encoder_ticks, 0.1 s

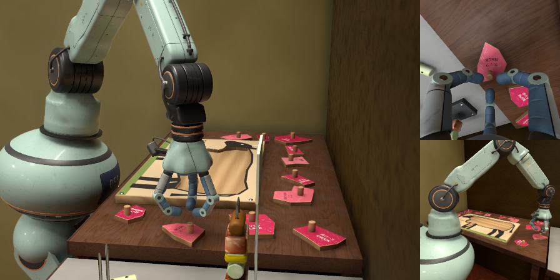R joints 47 37 94 8 44 -83, 350 -398 48, 0 0 -100, 87 50 0, 26, tips 0 -21 133, 18 11 132, -18 11 132. Torso joints 277. Base. Camera 524 -1312 424, -14 96 -24, 99 14 0
2585,2471,3115,2142,2549,1105,26,0,-21,133,18,11,132,-18,11,132,277,0,0,2048

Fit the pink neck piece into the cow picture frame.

2584,2475,3113,2142,2547,1106,26,0,-21,133,18,11,132,-18,11,132,277,0,0,2048
